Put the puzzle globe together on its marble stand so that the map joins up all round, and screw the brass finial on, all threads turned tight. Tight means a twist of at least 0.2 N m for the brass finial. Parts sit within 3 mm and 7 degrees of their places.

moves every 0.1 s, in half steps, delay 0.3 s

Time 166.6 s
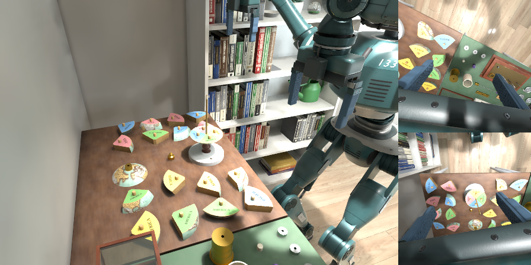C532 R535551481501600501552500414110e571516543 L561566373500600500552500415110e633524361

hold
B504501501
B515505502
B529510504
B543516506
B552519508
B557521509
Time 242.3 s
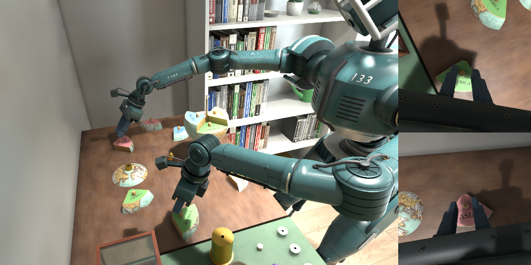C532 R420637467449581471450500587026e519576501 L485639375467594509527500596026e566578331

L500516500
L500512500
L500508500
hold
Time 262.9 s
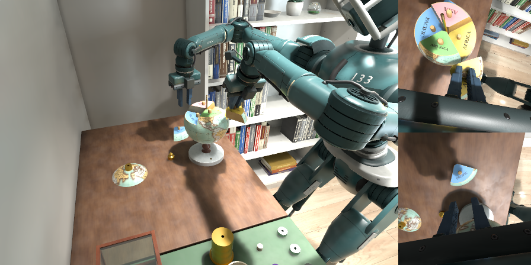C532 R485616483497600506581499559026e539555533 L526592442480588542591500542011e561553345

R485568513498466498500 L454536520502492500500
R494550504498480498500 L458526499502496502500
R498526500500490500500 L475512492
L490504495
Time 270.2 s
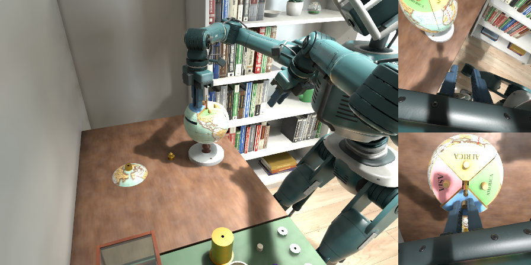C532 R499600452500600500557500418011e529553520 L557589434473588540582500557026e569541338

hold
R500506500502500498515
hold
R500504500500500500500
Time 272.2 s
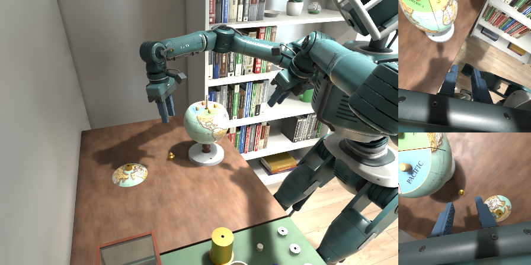C532 R474607441516598494462500408039e520555497 L557589434473588540582500557026e569541338

R451538480487590493500
R451538480486590495500
R449540480484590499500
R448542478484590501500
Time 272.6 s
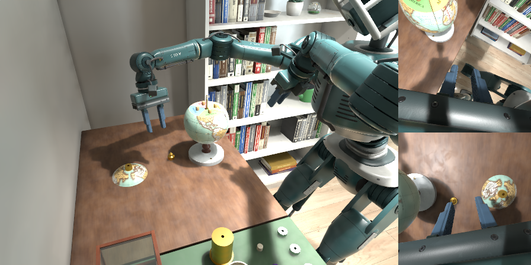C532 R464615437514596477413500450039e518560492 L557589434473588540582500557026e569541338

R446544478486588503500
R444546476486586503500
R446550476488576505500
R448550476489564507500
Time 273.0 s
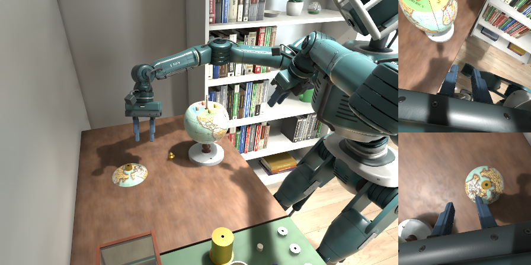C532 R453623432495593463401500513039e518566494 L557589434473588540583500557026e569541338

R457544481494548506500
R471536486496532504500
R485520493498516504500e497502482
R494508498
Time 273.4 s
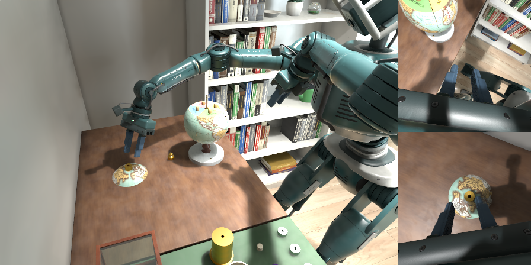C532 R442633427473589463420500560039e517570490 L557589434473588540582500557026e569541338

hold
hold
R500510502
R500520502
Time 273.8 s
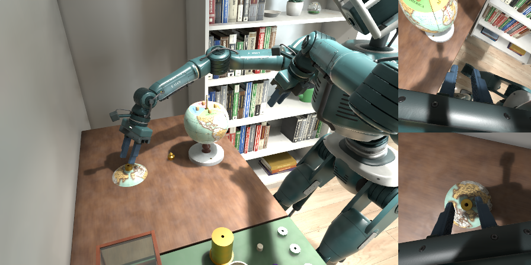C532 R439637426468588465427500568039e516571486 L557589434473588540582500557026e569540338

R500526500
R500526498
R500520500
R500518500
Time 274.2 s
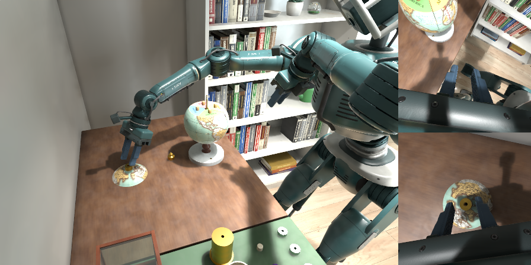C532 R439640426468588465427500568039e516572486 L557589434473588540583500556026e569540338

R500512500
R500508498
hold
hold
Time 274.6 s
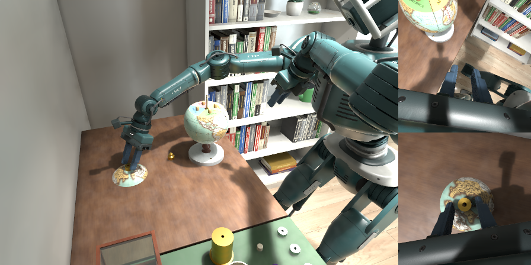C532 R439644426468588465427500568039e517575485 L557589434473588540583500557026e569540338

R500500502500500498461
hold
R500500500
hold
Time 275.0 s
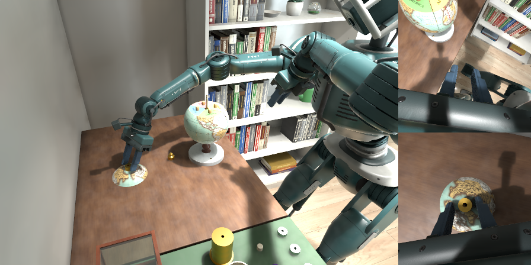C532 R439645426468588465427500568039e517576484 L557589434473588540583500557026e569540338

hold
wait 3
R500474500500502500500
R502446500500504502500
R506412500500512502500
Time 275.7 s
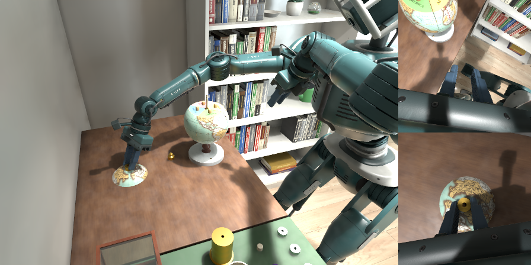C532 R439645426469588465427501568022e517576484 L557589434473588540582500557026e569540338

R518396497500522500500
R538386497500536500500
R563390495500548500500
R580402498498558500500e531388518
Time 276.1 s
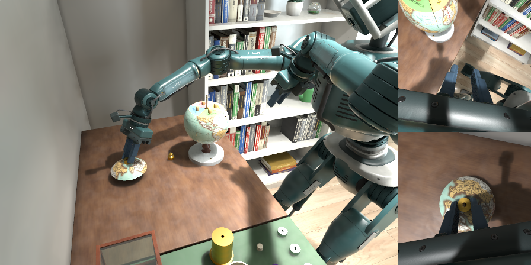C532 R439635426467588467429500571022e517569487 L557589434473588540583500556026e569540338

R588412501498564498500e531410510
R592420503500568498500e530426500
R594422503500572500500
R594426505500574500500
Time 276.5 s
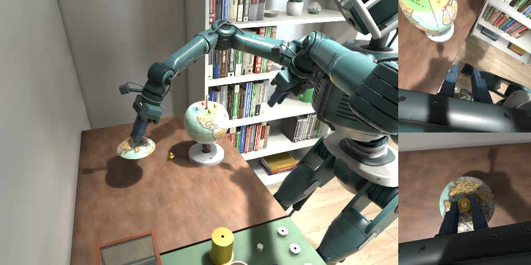C532 R451613426458588479456500590022e521548493 L557589434473588540583500556026e569541338

R596428506498574498500
R598430508498572498500
R602432510500568498500e541440469
R605434514500564498500e544442475
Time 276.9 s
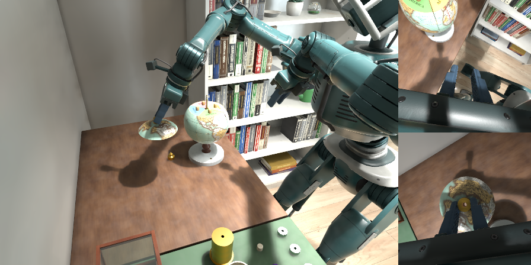C532 R471597427453588502505500600022e527533492 L557589434473588540582500557026e569541338

R607440520500558498500
R598456528500546498500
R584472529500536498500
R562496523500526498500
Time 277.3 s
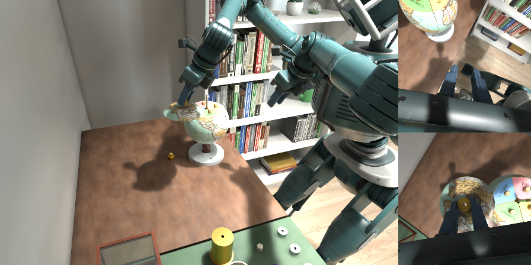C532 R491583430459588524551500586022e536520487 L557589434473588540583500556026e569541338

R539514515500516498500
R519516508
hold
hold
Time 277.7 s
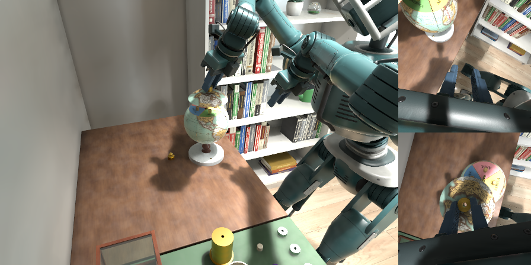C532 R508577436467588534573501569022e542514488 L557589434473588540583500556026e569541338

hold
hold
hold
R500500498
hold
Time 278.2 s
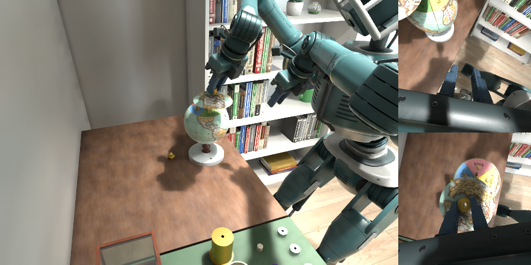C532 R511579437469588535575500567022e542514489 L557589434473588540582500557026e569541338

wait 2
R497498518500502500500
R491498537
R487500559
R487502567502502500500
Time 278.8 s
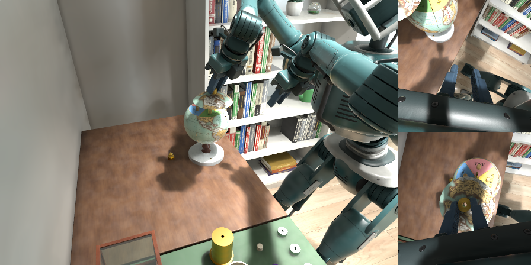C532 R511579437469588535575500567022e542514489 L557589434473588540582500557026e569541338

R489502563e512506553
R490502551e511504545
R493504536e508506531
R494508522
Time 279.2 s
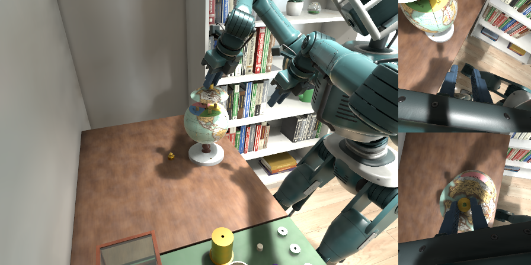C532 R508579449469588536575500566022e543515498 L557589434473588540583500556026e569541338

R497510508
R500512502
R500518500
R500520500e486514503
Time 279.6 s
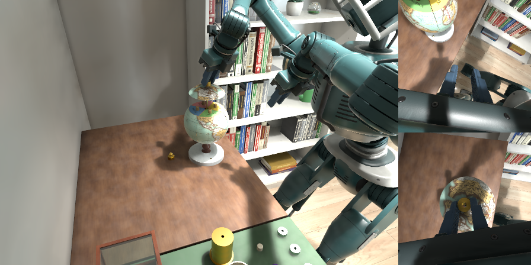C532 R507581455470588536575499566022e544517505 L557589434473588540583500557026e569541338

R500514500
hold
hold
hold
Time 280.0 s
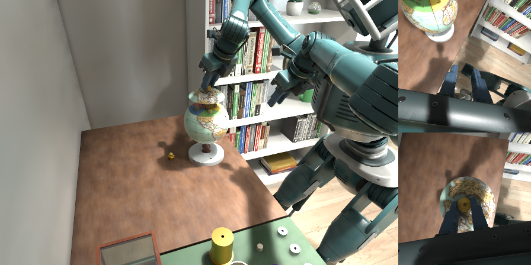C532 R507584455470588536576499566022e543518506 L557589434473588540582500557026e569541338

R500512498
R500524498
R500530498
R500526500
R500522500
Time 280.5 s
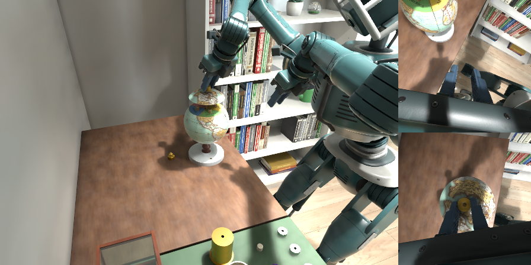C532 R507585455470588536576499566022e542519506 L557589434473588540583500557026e569541338

R500516500
R500514500
R500516500e488514503
R500516500e484520505
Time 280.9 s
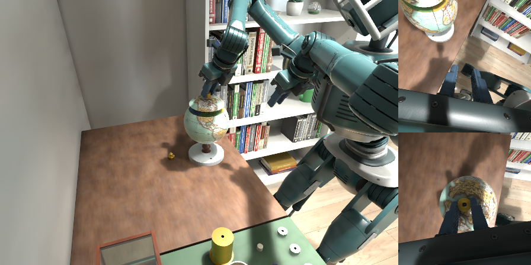C532 R507591455470588536575499566022e540521505 L557589434473588540583500557026e569541338

R500516500e486520505
hold
hold
R500502500
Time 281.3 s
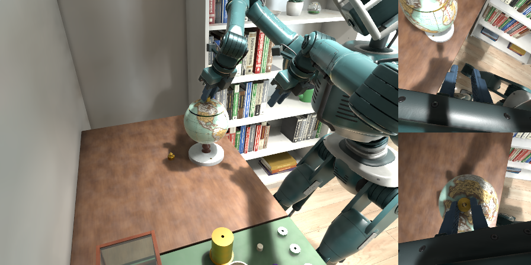C532 R507594455469588536575499566022e537524505 L557589434473588540582500557026e569541338

hold
R500502500500500500517
hold
hold
hold
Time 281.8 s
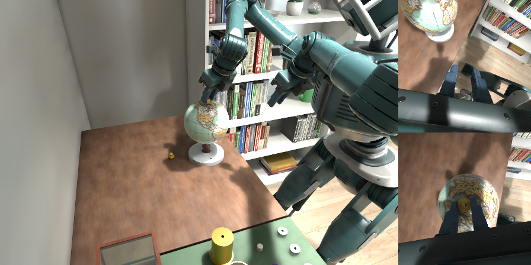C532 R507595455470588536575499566022e536525505 L557589434473588540582500557026e569541338

R500498500 L500496496
R502482496 L508480481
R505466490 L513462459
R512460475498496500500 L521444441
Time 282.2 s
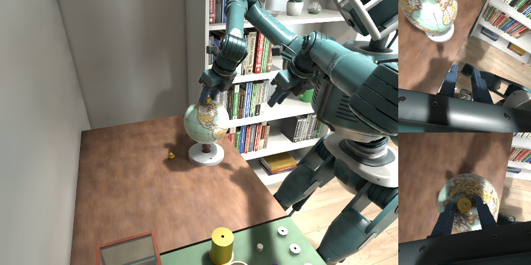C532 R507596455470588536575499566039e536525505 L557589434473588540582500557026e569541338

R516468455496488498500 L521440433
R522492421494478494500 L519458441
R527518392493468491500 L513482459e533500462
R524536375491456487500 L508498479
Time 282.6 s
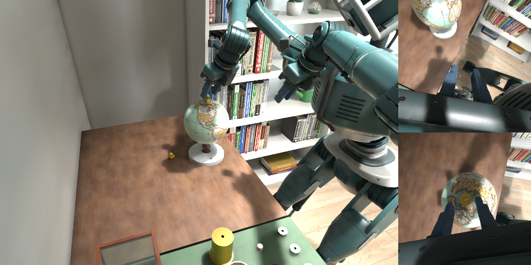C532 R508589452469589535574500567039e538523504 L560580425473588540582500557026e574540330

R514546373489448485500
R487560385487442481500
R457572404490438479500
R424576444492434477500
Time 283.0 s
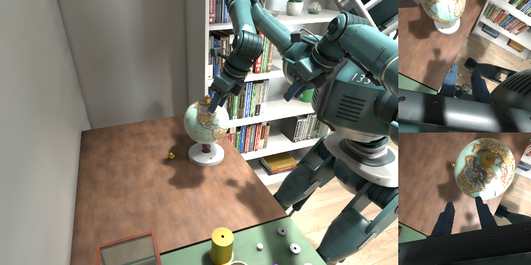C532 R513593429468592522554499584039e534523492 L563577418473588540583500556026e581540322

R401578482496432478500
R388576517498432476500
R391576540502432476500
R399576560504432478500
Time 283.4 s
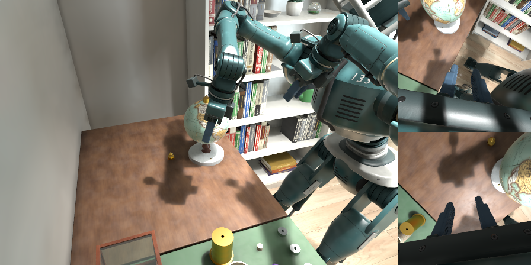C532 R503607413478598504513499599039e525535482 L563577418473588540583500557026e581540322

R412578577508436481500
R433578593509442483500
R454578605509448485500
R476572600509456489500
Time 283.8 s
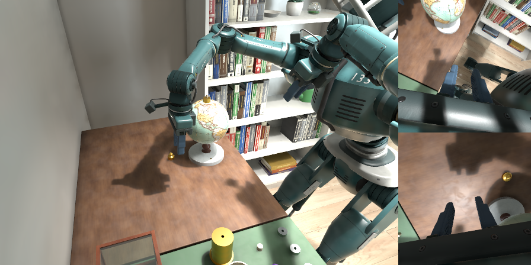C532 R482622420495600498465500594039e519552486 L563577418473588540582500557026e581540322

R491564590509466491500e503524534
R499550562506476494500
R501540540504486496500
R503522518
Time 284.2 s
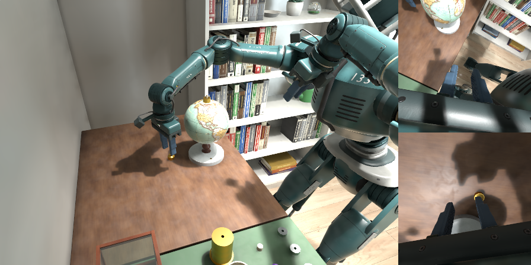C532 R474638440506600504435501576039e517564492 L563577418473588540583500556026e581540322

R502508506502498500500
hold
hold
R498510502
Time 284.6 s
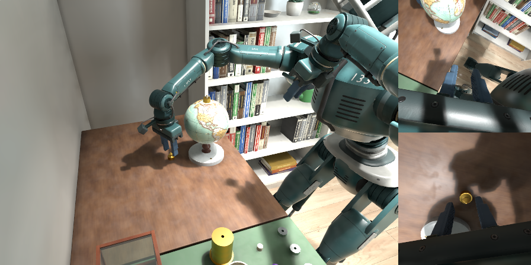C532 R474645447508599507428501569039e518567495 L563577418473588540583500557026e581540322

R498520504
R498526504
R498522502
R500520500
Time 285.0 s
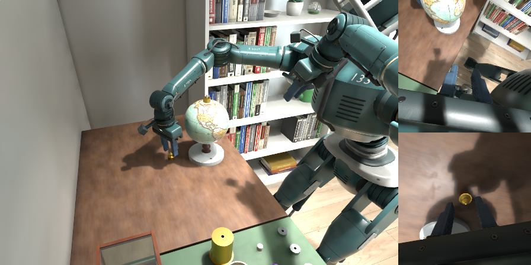C532 R474646448508599508428500569039e518567495 L563577418473588540583500557026e581540322

R500518500
R500512500
R500506500
hold
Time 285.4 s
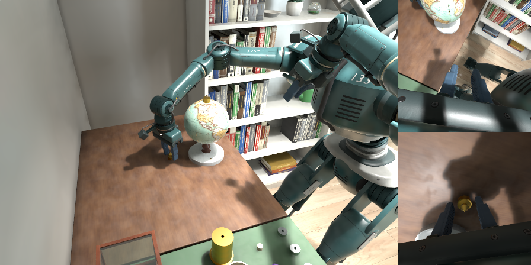C532 R473651448508599508428500569039e518570495 L563577418473588540583500557026e581540322

hold
R500500500500500500461
hold
hold
hold
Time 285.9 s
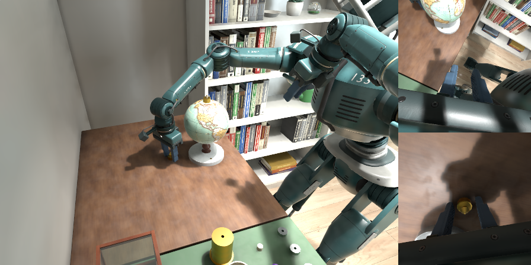C532 R473652448507599508428500569039e517571494 L563577418473588540583500557026e581540322

hold
hold
hold
hold
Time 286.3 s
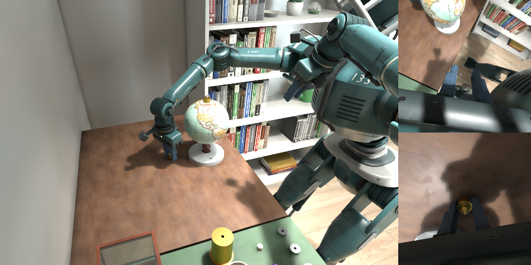C532 R473652448507599508428500569025e517571494 L563577418473588540583500557026e581540322

R500474500500496500500
R496444498500490500500
R483416489498474500500 L500500500
R470406480500456500500
R460406471500434500500
R463412465502418500500
